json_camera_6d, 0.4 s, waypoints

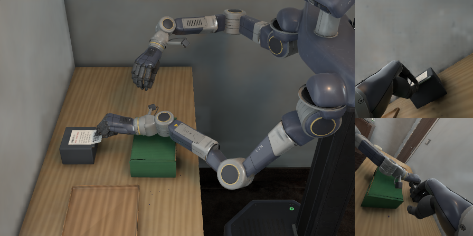R -109 -119 1570, -16 94 30, -40 22 -89, 22, tips 15 28 125, 21 65 126, 4 65 125, -12 66 122, -28 68 110. L -270 57 1484, -74 54 41, 68 57 46, 0, tips 15 -39 123, 17 -52 125, 6 -44 65, -10 -42 58, -22 -42 52. Base. Camera 1830, 0 -79 -62
{"right": {"position": [-0.109, -0.119, 1.570], "rotation": [0.905, 0.259, -0.337, -0.395, 0.222, -0.891], "gripper": 0.022, "thumb": [0.015, 0.028, 0.125], "index": [0.021, 0.065, 0.126], "middle": [0.004, 0.065, 0.125], "ring": [-0.012, 0.066, 0.122], "little": [-0.028, 0.068, 0.110]}, "left": {"position": [-0.270, 0.057, 1.484], "rotation": [-0.013, -0.621, 0.783, 0.678, 0.571, 0.464], "gripper": 0.000, "thumb": [0.015, -0.039, 0.123], "index": [0.017, -0.052, 0.125], "middle": [0.006, -0.044, 0.065], "ring": [-0.010, -0.042, 0.058], "little": [-0.022, -0.042, 0.052]}, "base": [0.000, 0.000, 0.000]}

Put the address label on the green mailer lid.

{"right": {"position": [-0.109, -0.116, 1.567], "rotation": [0.905, 0.260, -0.336, -0.395, 0.222, -0.892], "gripper": 0.022, "thumb": [0.015, 0.028, 0.125], "index": [0.021, 0.066, 0.126], "middle": [0.004, 0.066, 0.125], "ring": [-0.012, 0.065, 0.122], "little": [-0.028, 0.068, 0.110]}, "left": {"position": [-0.267, 0.031, 1.465], "rotation": [-0.013, -0.620, 0.784, 0.599, 0.623, 0.503], "gripper": 0.000, "thumb": [0.016, -0.047, 0.121], "index": [0.019, -0.039, 0.120], "middle": [0.006, -0.045, 0.064], "ring": [-0.011, -0.043, 0.056], "little": [-0.022, -0.042, 0.052]}, "base": [0.000, 0.000, 0.000]}
